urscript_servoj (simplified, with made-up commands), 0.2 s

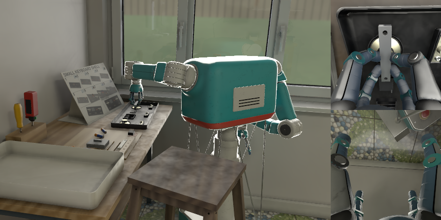R joints -31 6 -16 132 0 -97 0, 151 -253 553, -2 2 -100, 99 13 -2, 126, tips 0 -73 123, 72 0 123, 0 72 123, -72 0 123. L joints 86 30 -78 48 -89 81 -49, 620 184 765, 1 -1 -100, 10 -99 1, 18, tips 0 15 121, 16 0 122, 0 -16 121, -16 0 121. Torso joints 316. Base. Camera -1072 1027 1291, 81 -51 -29, -52 -85 3
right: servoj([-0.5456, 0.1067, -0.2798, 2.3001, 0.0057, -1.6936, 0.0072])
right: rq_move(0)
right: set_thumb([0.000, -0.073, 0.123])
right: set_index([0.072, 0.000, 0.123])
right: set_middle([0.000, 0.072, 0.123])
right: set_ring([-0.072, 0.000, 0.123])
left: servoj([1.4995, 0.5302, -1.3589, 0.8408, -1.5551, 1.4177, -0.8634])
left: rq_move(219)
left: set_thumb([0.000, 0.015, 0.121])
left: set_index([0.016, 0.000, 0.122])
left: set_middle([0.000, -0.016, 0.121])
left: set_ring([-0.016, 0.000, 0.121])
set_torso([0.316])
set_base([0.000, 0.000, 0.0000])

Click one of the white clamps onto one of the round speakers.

right: servoj([-0.5386, 0.1049, -0.2788, 2.2995, 0.0055, -1.7026, 0.0076])
left: servoj([1.4768, 0.4980, -1.3676, 0.7883, -1.5591, 1.3991, -0.8909])
left: rq_move(249)
left: set_thumb([0.000, -0.009, 0.106])
left: set_index([-0.018, -0.001, 0.095])
left: set_middle([0.000, 0.017, 0.096])
left: set_ring([0.017, 0.000, 0.096])
set_torso([0.315])
set_base([0.000, 0.000, 0.0001])
